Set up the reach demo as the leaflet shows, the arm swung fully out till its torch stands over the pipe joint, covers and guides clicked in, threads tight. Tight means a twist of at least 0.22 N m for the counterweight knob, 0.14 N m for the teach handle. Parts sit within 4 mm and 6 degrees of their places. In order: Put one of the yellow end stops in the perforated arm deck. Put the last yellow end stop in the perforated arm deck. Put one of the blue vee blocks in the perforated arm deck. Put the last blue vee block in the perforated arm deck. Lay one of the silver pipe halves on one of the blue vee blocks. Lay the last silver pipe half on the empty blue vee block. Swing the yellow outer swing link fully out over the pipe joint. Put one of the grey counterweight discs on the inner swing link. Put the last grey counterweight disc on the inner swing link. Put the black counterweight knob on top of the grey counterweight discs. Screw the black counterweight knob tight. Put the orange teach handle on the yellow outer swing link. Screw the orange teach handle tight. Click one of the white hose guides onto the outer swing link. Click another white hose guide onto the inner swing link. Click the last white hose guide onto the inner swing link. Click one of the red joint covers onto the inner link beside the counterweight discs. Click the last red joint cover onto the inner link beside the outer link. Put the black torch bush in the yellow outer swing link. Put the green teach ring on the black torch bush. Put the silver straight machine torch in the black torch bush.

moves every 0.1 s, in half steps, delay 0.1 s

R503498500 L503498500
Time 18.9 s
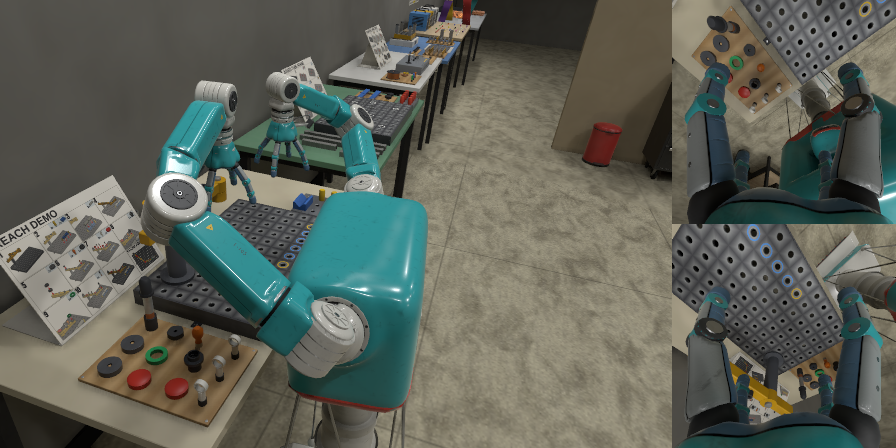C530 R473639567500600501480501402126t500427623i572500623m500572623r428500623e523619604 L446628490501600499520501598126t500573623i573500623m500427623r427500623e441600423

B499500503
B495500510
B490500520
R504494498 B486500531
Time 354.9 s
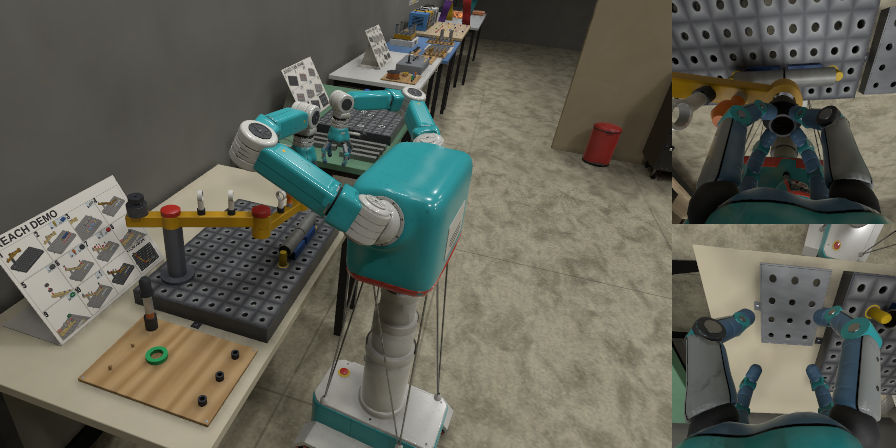C530 R515674667500600500415500448080t500453623i547500623m500547623r453500623e580625696 L485663585498600499460500592024t500517623i519500623m500480622r482500623e460608518

Li480499489m501519491r518499490
hold
L503504500
L504512498503500500500
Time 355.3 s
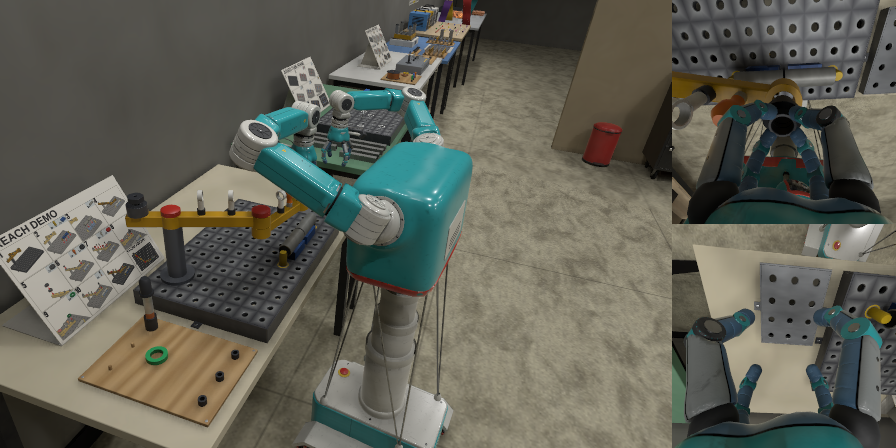C530 R515674667500600500415500448080t500453623i547500623m500547623r453500623e580625696 L485663585498600500460500592024t500517623i519500623m500480623r482500622e460608518

L504514498
L501510498i480499490m501519491r518499491
L503506500i480499490m501519491r518499491
hold
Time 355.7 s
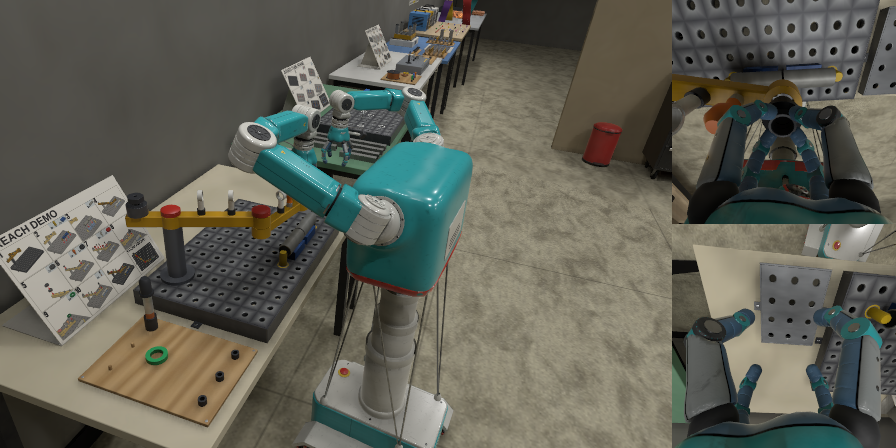C530 R515674667500600500415500448080t500453623i547500623m500547623r453500623e580625696 L486665585498600501460498592024t500517623i519500623m500480622r482500622e459609518

Li480499489m501519491r518499491
Li480499489m501519491r518499491
L503502500i480499489m501519491r518499491
L503492500i480499489m501519491r518499491
L503480500i480499489m501519491r518499491
L501480498i480499490m501519491r518499491
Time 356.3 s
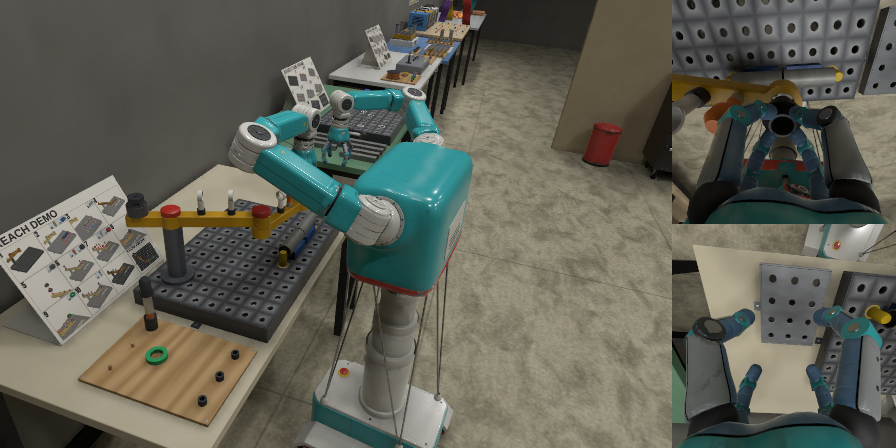C530 R515674667500600500415500448080t500453623i547500623m500547623r453500623e580625696 L486665585499600501460499592024t500517623i519500623m500480623r482500622e459609518

Li480499490m501519491r518499491
Li480499490m501519491r518499491
Li480499490m501519491r518499491
Li480499490m501519491r518499491
L500504500i480499489m501519491r518499491
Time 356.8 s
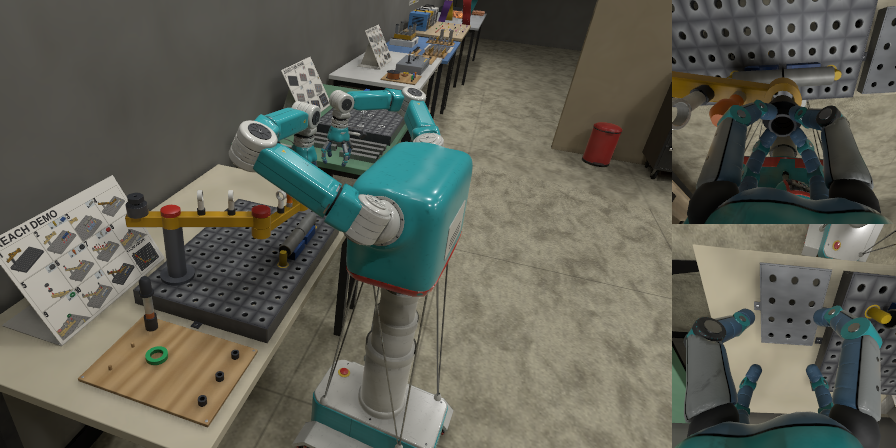C530 R515674667500600500415500448080t500453623i547500623m500547623r453500623e580625696 L486663585499600501460499592024t500517623i519500623m500480623r482500623e460608517

L496512502502500501500i480499489m502519491r518499491
L497514500i480499489m502519491r518499491
L500510500i480499490m502519491r518499491
L501506498i480499490m502519491r518499491
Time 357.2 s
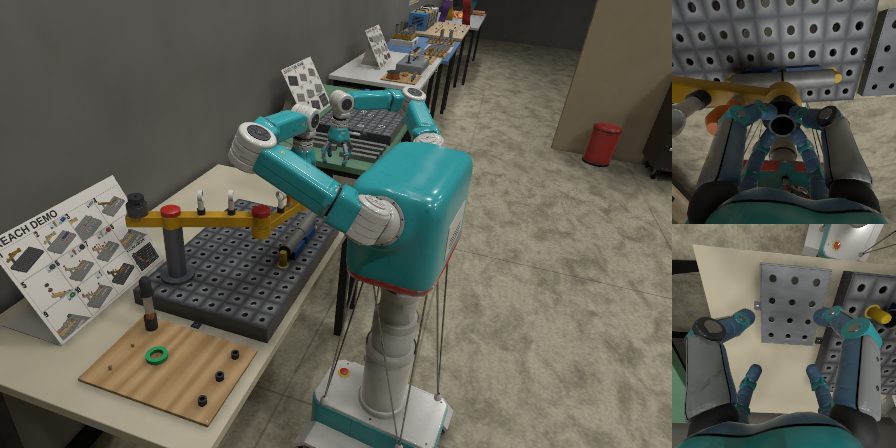C530 R515674667500600500415500448080t500453623i547500623m500547623r453500623e580625696 L485665586498600501460498592024t500517623i519500623m500480623r482500623e459609517

Li480499490m502519491r518499491
Li480499490m502519491r518499491
Li480499490m502519491r518499490
L500502500i480499490m502519491r518499490
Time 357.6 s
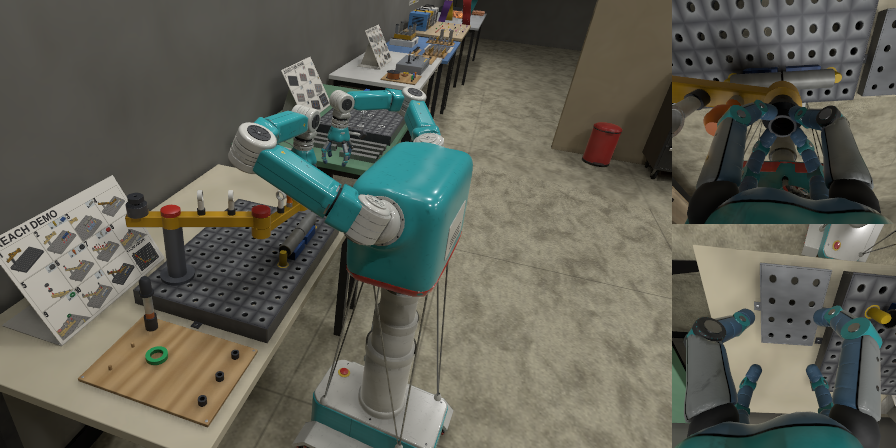C530 R515674667500600500415500448080t500453623i547500623m500547623r453500623e580625696 L485665585498600502460498592024t500516623i519500623m500480623r482500623e459609517

L500492500i481499490m502519491r518499490e503492500
L500480500i480499490m502519491r518499491e505486496
L501480498i480499490m502520491r518499491
Li480499490m502520491r518499491
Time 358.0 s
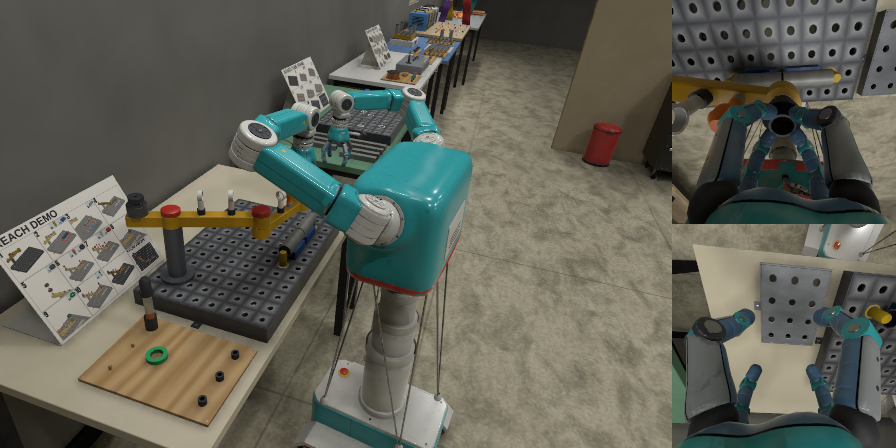C530 R515674667500600500415500448080t500453623i547500623m500547623r453500623e580625696 L485663586498600501460498592024t500516623i519500623m500480623r482500622e460608517

Li480499489m502520490r518499490
Li480499489m502520490r518499490
Li480499489m502520490r518499490
L501504498498500499500i480499489m502520490r518499490
L502512497497500498500i480499489m502520490r518499491
L502514497i480499489m502520490r518499491
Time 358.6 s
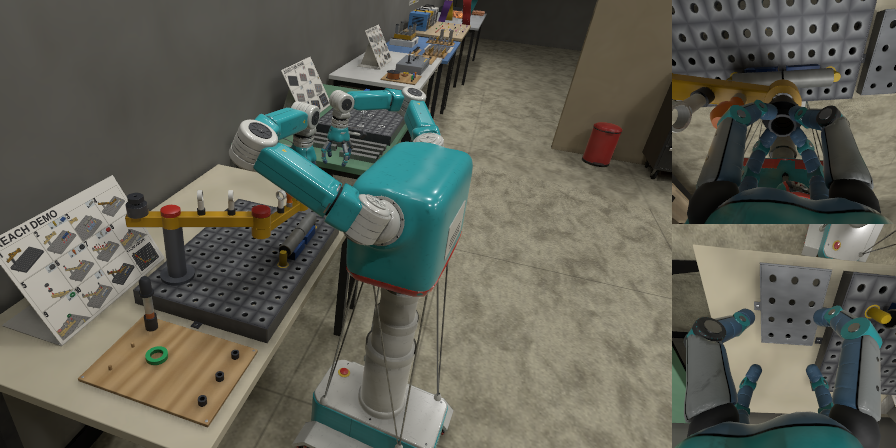C530 R515674667500600500415500448080t500453623i547500623m500547623r453500623e580625696 L485663585498600501460499592024t500516623i519500623m500480623r482500622e460608517

L501510498497500500500i480499489m502520490r518499491
L501506498i480499490m502519491r518499491
Li481499490m502519491r518499491
Li481499490m502519491r518499491
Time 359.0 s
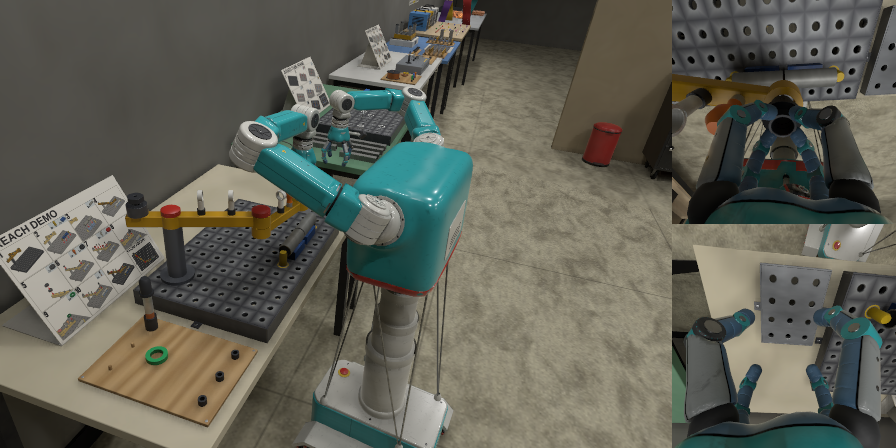C530 R515674667500600500415500448080t500453623i547500623m500547623r453500623e580625696 L485665585499600499460500592023t500517623i519500622m500480623r482500622e460609518

Li481499490m502519491r518499491
Li481499490m502519491r518499491
L500492497i481499490m502519491r518499491
L500480497i481499490m502519491r518499491
L501480498i480499490m502519491r518499491
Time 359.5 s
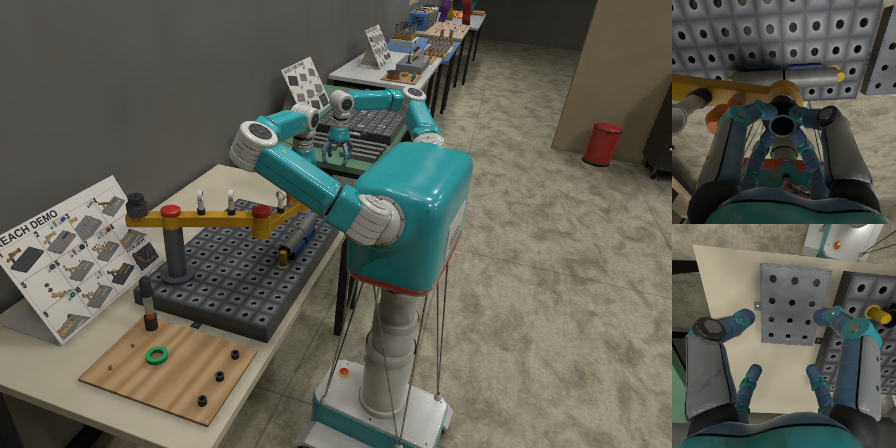C530 R515674667500600500415500448080t500453623i547500623m500547623r453500623e580625696 L485665585499600499460501592024t500517623i519500623m500480623r482500622e460608518

Li481499490m502519491r518499491
Li480499490m502519491r518499491
Li480499490m502520490r518499491
Li480499490m502520490r518499491
L503504502503500500500i480499490m502520490r518499491
L505512503504500498500i480499489m502519490r518499490
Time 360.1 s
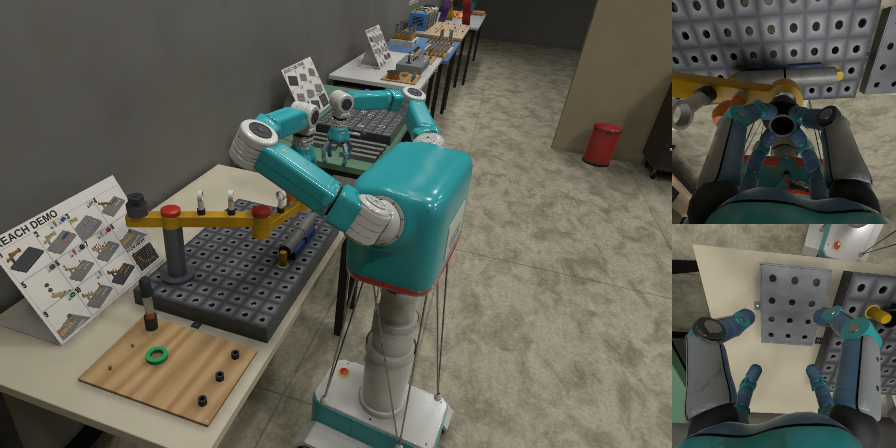C530 R515674667500600500415500448080t500453623i547500623m500547623r453500623e580625696 L485663585499600499460501592024t500517623i519500623m500480623r482500622e460607518

L503514502i480499489m502519490r518499490
L502510501i480499490m502520490r518499491
L502506501i480499490m502519491r518499491
Li480499490m502519491r518498491
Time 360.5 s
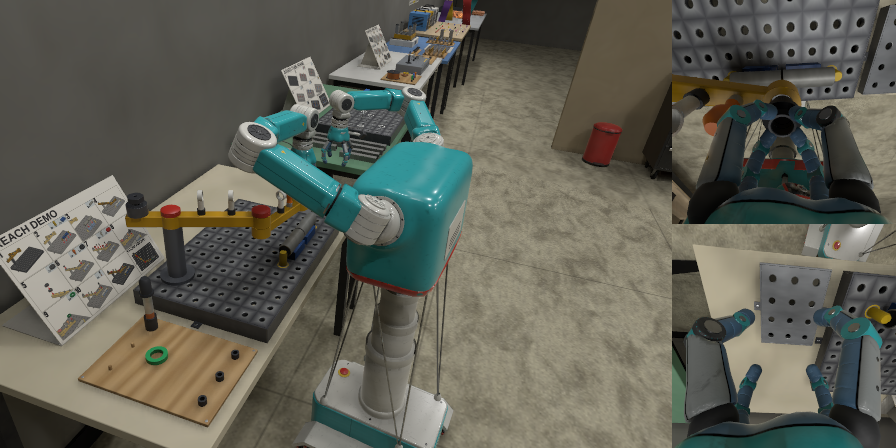C530 R515674667500600500415500448080t500453623i547500623m500547623r453500623e580625696 L485665586500600501460499592024t500516623i519500623m500480622r482500622e459609518

Li480498490m502519491r518498491
L503506500i480498490m502519491r518498491
L503504500i480498489m502519490r517498491
L503492500i480498489m502519490r517498491
L503482500i480498490m502519491r517498491
L503482500i480498490m502519491r518498491
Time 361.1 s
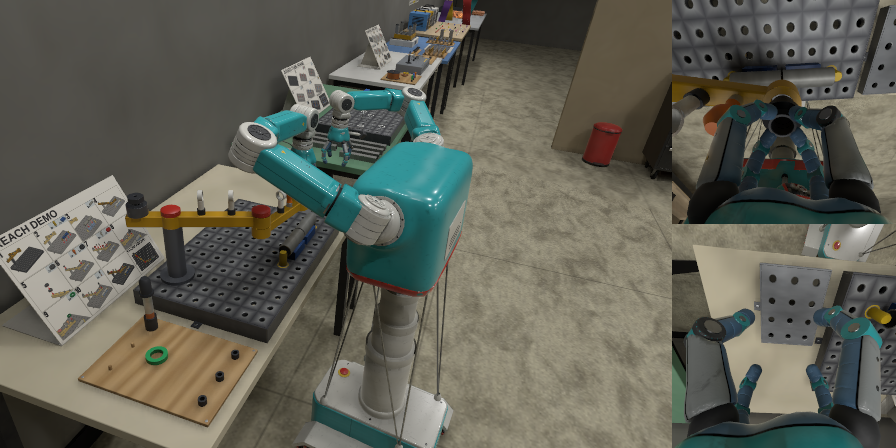C530 R515674667500600500415500448080t500453623i547500623m500547623r453500623e580625696 L485665586500600501460500592024t500517623i519500623m500480622r482500622e459609518

L501488498i480498490m502519491r518498491
Li480498489m502520490r518498491
Li480498489m502520490r518498491
Li480498490m502520491r518498491
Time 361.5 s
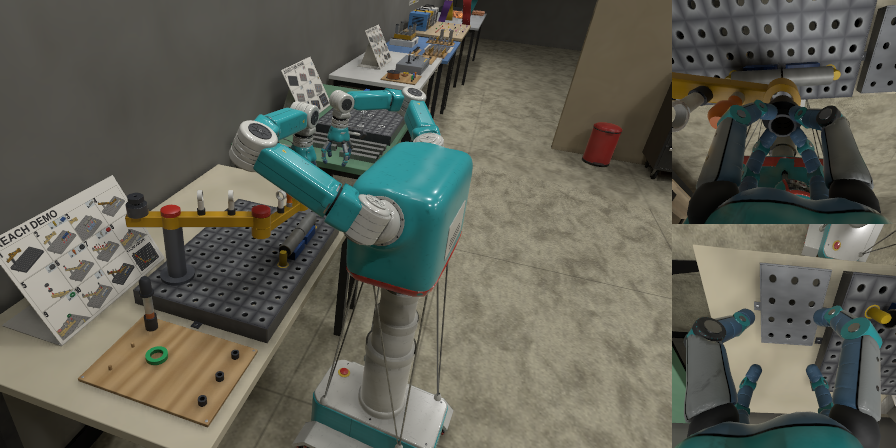C530 R515674667500600500415500448080t500453623i547500623m500547623r453500623e580625696 L485663586500600501460500592024t500517623i519500623m500480622r482500622e460608518

L501504498500500503500i480498490m502520491r518498491
L502512497i480498490m502520491r518498491
L502512497500500503500i480498489m502520490r518498491
L501508498i480498490m502520490r518498491
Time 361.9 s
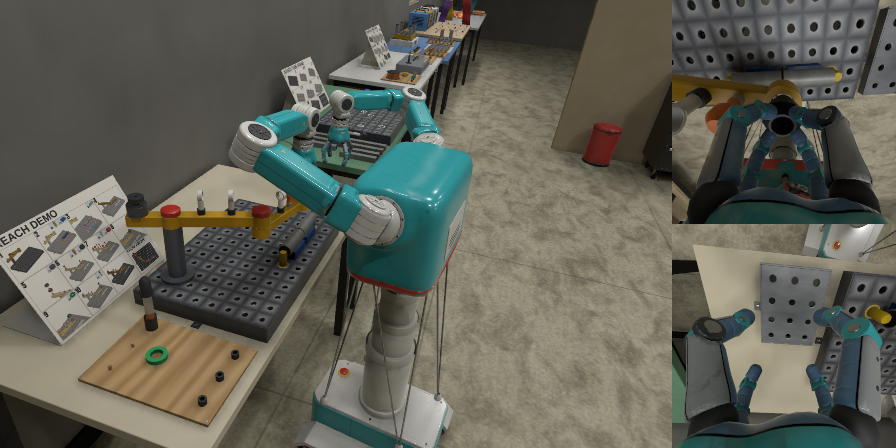C530 R515674667500600500415500448080t500453623i547500623m500547623r453500623e580625696 L485665585499600501460499592024t500516623i519500623m500480623r482500622e460608518

Li480498490m502520490r518498491
L502500501i480498490m502520490r518498491
Li480498489m502520490r518498491
Li480498489m502520490r518498491
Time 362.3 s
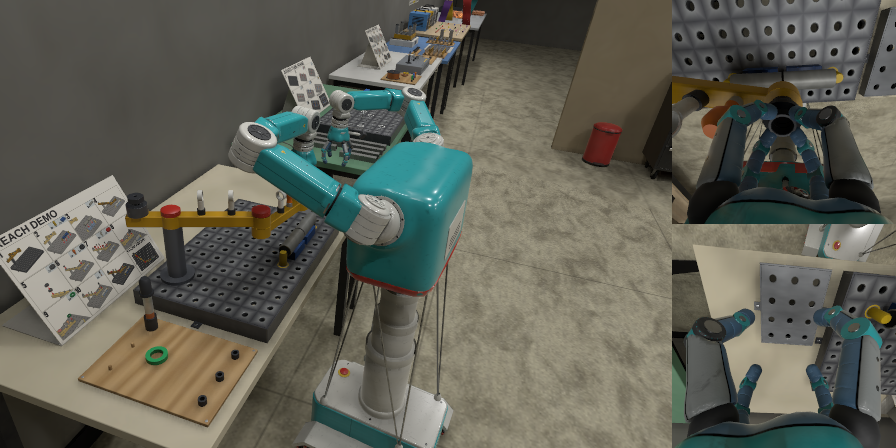C530 R515674667500600500415500448080t500453623i547500623m500547623r453500623e580625696 L485666586498600501460498592024t500516623i519500623m500480623r482500622e459609518

L501498498i480498490m502520490r518498491
L501510498i480498490m502520490r518498491
L501520498i480498490m502520490r518498491
L501522498i480498490m502520490r518498491
L501518498i480498490m502520490r518498491
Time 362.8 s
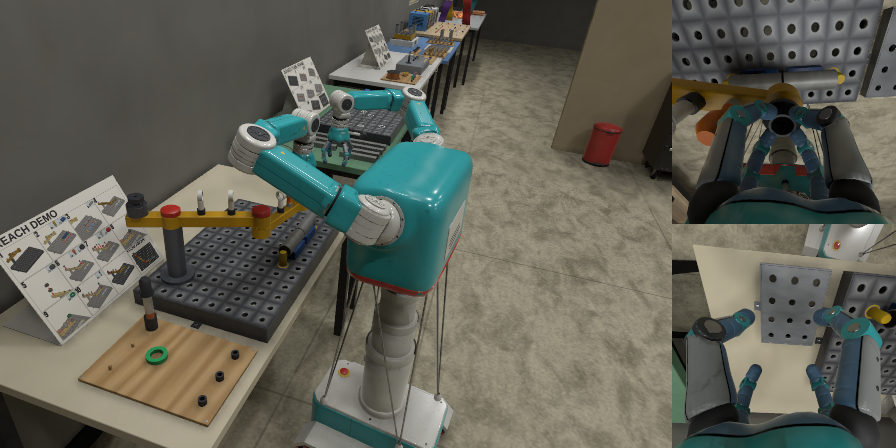C530 R515674667500600500415500448080t500453623i547500623m500547623r453500623e580625696 L485669586498600501460498592024t500516623i519500623m500480623r482500622e459610518

L503508500i480498490m502520490r518498491
Li480498490m502520490r518498491
Li480498489m502520490r518498491
Li480498489m502520490r518498491
Lt500489495i485498493m502515493r514498494
Lt500496498i495499498m501505498r505499498
L501496498t500501500i501500500m500499500r499500500
Lt500502500i502500500m500498500r498500500
L500496500t500503500i503500500m500497500r497500500
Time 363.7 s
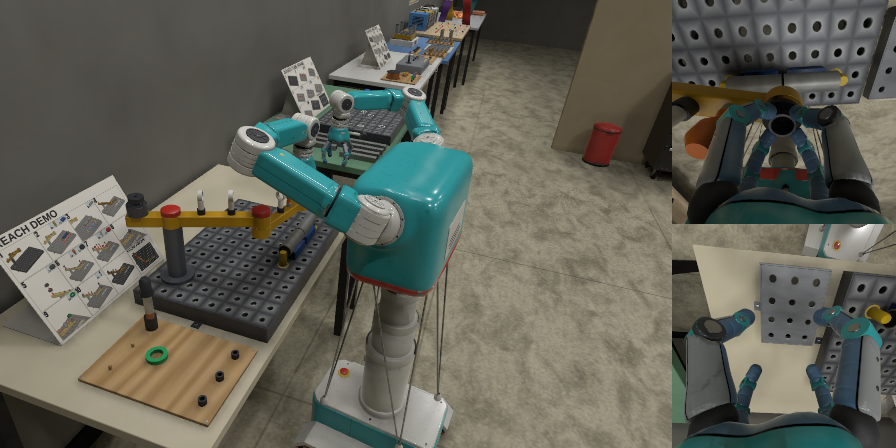C530 R515674667500600500415500448080t500453623i547500623m500547623r453500623e580625696 L485671585498600501460498592027t500518624i520500623m500478623r480500623e458612518

Lt500504500i504500500m500496500r496500500
L503496500t500508500i506500500m500494500r493500500
L503496500t500506500i504500500m500496500r495500500
Lm500499500
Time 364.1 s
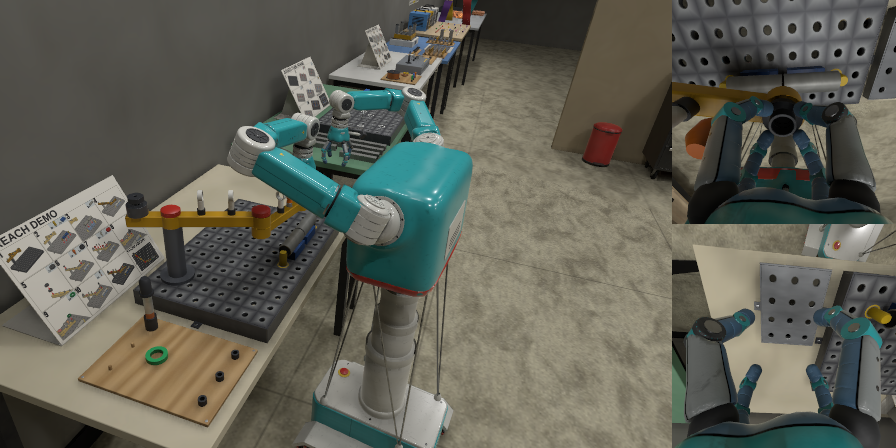C530 R515674667500600500415500448080t500453623i547500623m500547623r453500623e580625696 L485671585498600501460499592038t500524624i525500623m500474623r475500623e458612518

L501492498t500504499i503500500m500498500r497500500
L501478498t500511499i511500500m500490500r489500500
L501458498t500512500i512500500m500488500r488500500
L499436494i510500500r490500500
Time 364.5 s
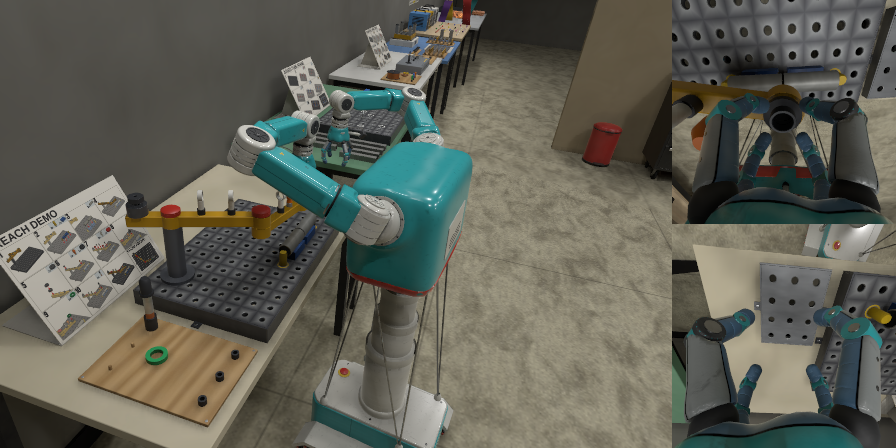C530 R515674667500600500415500448080t500453623i547500623m500547623r453500623e580625696 L485669585498600501460498592052t500533623i532500623m500468623r468500623e459611518

L495422487
L485412472
L477410457
L464420440
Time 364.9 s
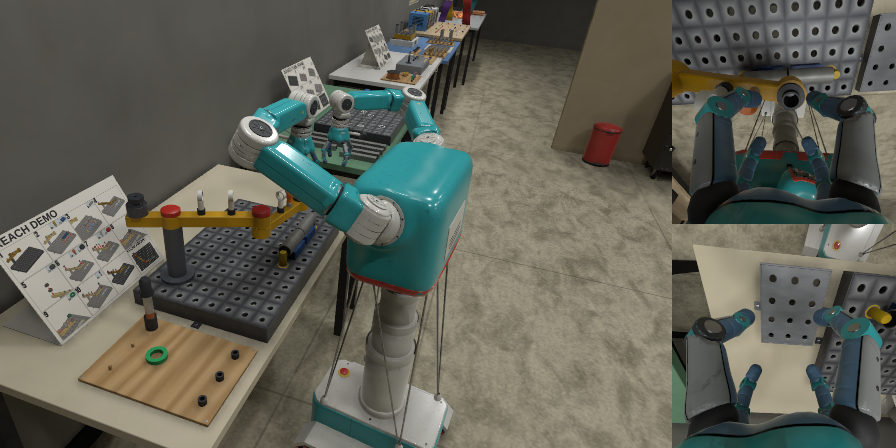C530 R515674667500600500415500448080t500453623i547500623m500547623r453500623e580625696 L483652581498600501460498592065t500539623i539500623m500461623r461500623e460604514

L456434427
L452452419e498490416
L448466414e499498411
L446478410e500508410
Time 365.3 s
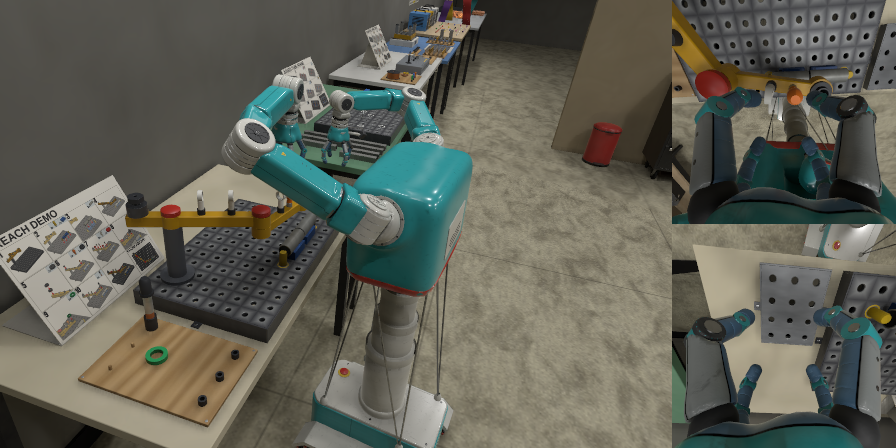C530 R515674667500600500415500448080t500453623i547500623m500547623r453500623e580625696 L473640566498600501460498592065t500539623i539500623m500461623r461500623e460601498

L444486409
L444496409
L444502409
L444508409
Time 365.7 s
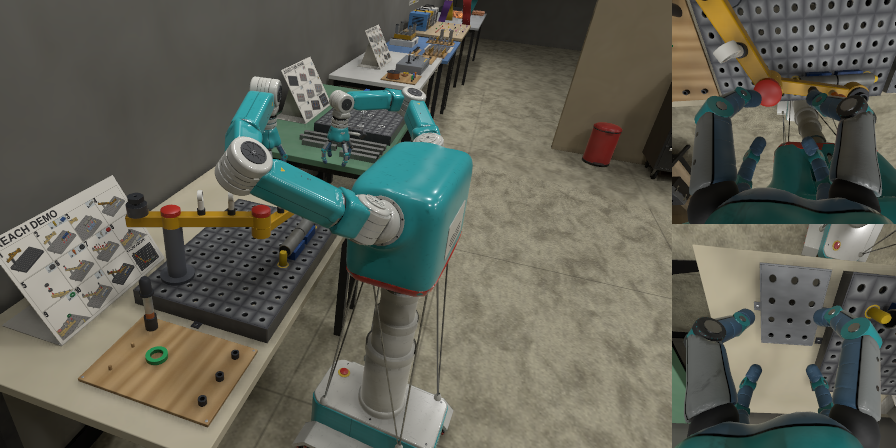C530 R515674667500600500415500448080t500453623i547500623m500547623r453500623e580625696 L460638546498600501460498592065t500539623i539500623m500461623r461500623e461604478

L446514410
L446520410
L446524410e528520432
L446526413
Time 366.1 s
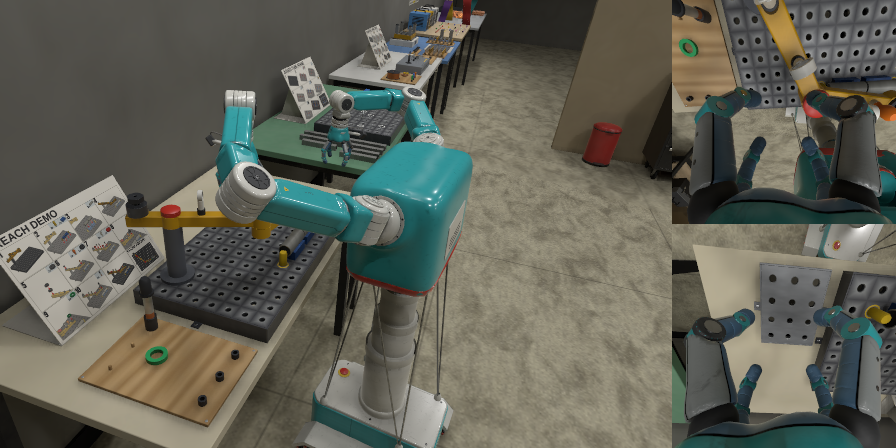C530 R515674667500600500415500448080t500453623i547500623m500547623r453500623e580625696 L448643527499600501460498592065t500539623i539500623m500461623r461500623e464610461

L448530414
L447536416497500500500
L448540417
L450542418
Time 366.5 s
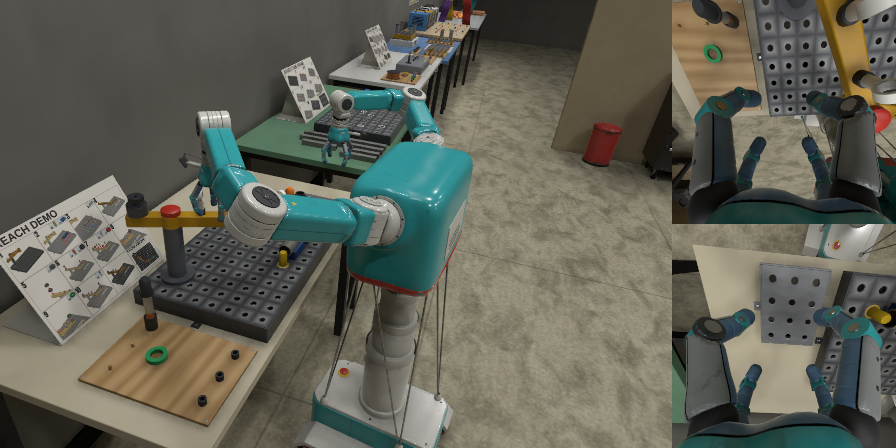C530 R515674667500600500415500448080t500453623i547500623m500547623r453500623e580625696 L437650509499600500460499592065t500539623i539500623m500461623r461500623e471614448

L452546419
L450550421
L451554424500500500500
L454558426
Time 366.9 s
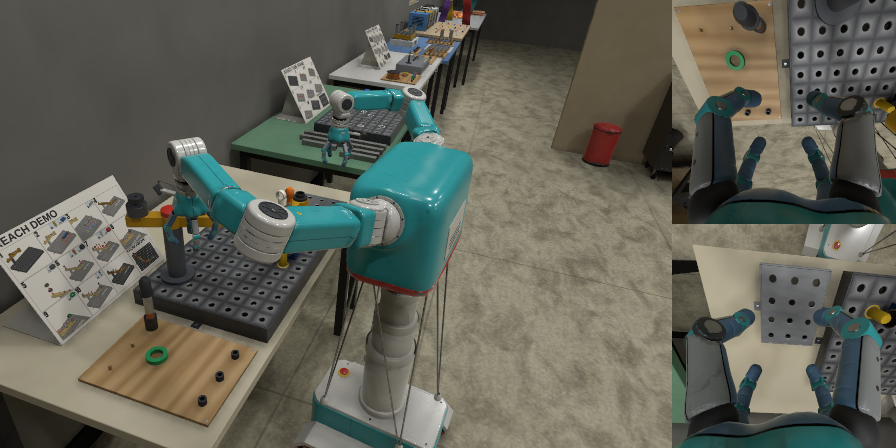C530 R515674667500600500415500448080t500453623i547500623m500547623r453500623e580625696 L426661492499600500460499592065t500539623i539500623m500461623r461500623e476618441

L458564428
L460568432
L462572436
L464576443
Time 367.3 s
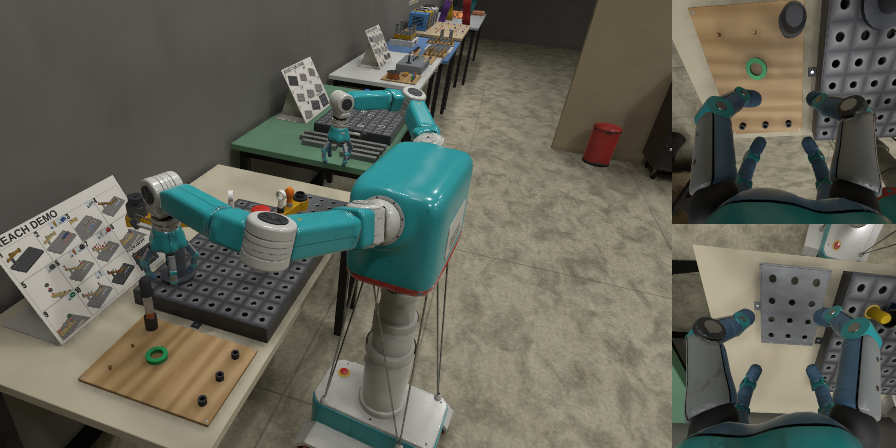C530 R515674667500600500415500448080t500453623i547500623m500547623r453500623e580625696 L416676477500600501460499592065t500539623i539500623m500461623r461500623e478622438

L468582448e490516503
L472586456
L477584467499500502500
L487576476
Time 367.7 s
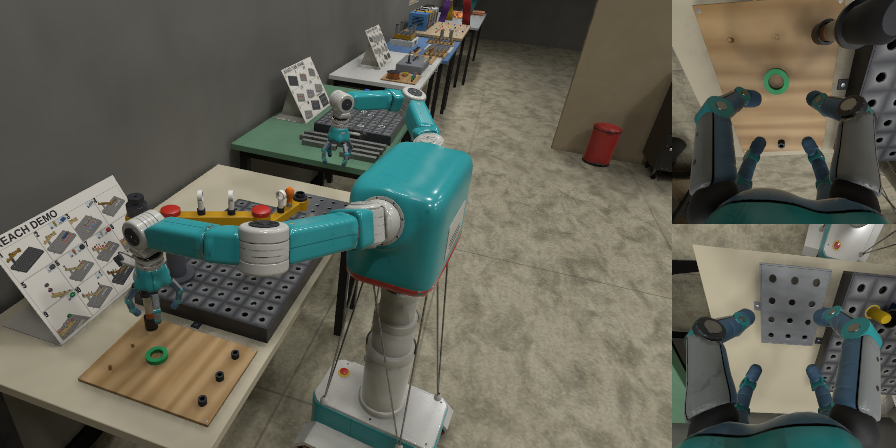C530 R515674667500600500415500448080t500453623i547500623m500547623r453500623e580625696 L410695467500600501460499592065t500539623i539500623m500461623r461500623e476626438

L492564484
L496552492500500500500
L500538497
L501520498
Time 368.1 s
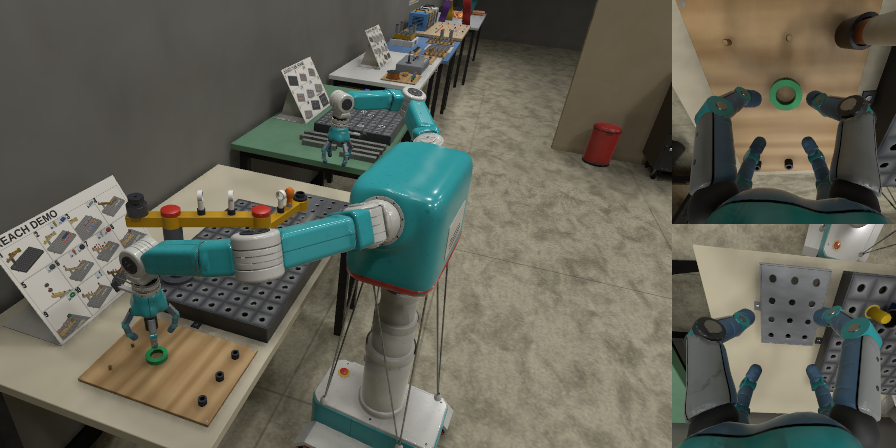C530 R515674667500600500415500448080t500453623i547500623m500547623r453500623e580625696 L408709464500600500460500592065t500539623i539500623m500461623r461500623e473631440

hold
hold
hold
L502514504
L504536505
